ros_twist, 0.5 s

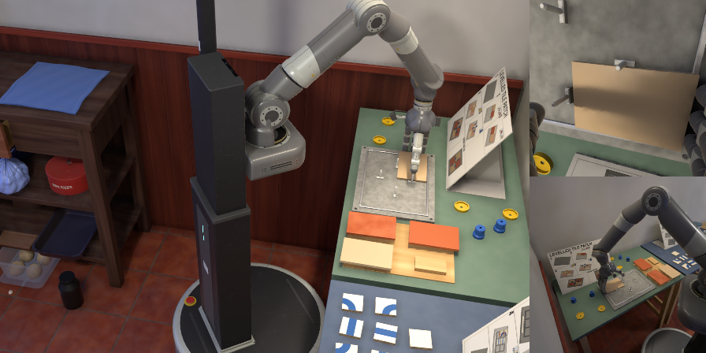R 584 -71 62, -14 -20 -97, 56 79 -25, 152, tips 0 -90 176, 30 89 178, 0 89 178, -30 89 178. Base. Camera -595 -1475 1390, 31 71 -63, 92 -40 1

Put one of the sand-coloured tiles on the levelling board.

twist: {linear: {x: -0.007, y: -0.010, z: 0.000}, angular: {x: 0.00, y: 0.00, z: 0.00}}
gripper: {position: 0.152}
thumb: {thumb_x: 0.000, thumb_y: 0.000, thumb_z: 0.000}
index: {index_x: 0.000, index_y: 0.000, index_z: -0.001}
middle: {middle_x: 0.000, middle_y: 0.000, middle_z: -0.001}
ring: {ring_x: 0.000, ring_y: 0.000, ring_z: 0.000}
cmd_vel: {linear: {x: 0.000, y: 0.000}, angular: {z: 0.000}}
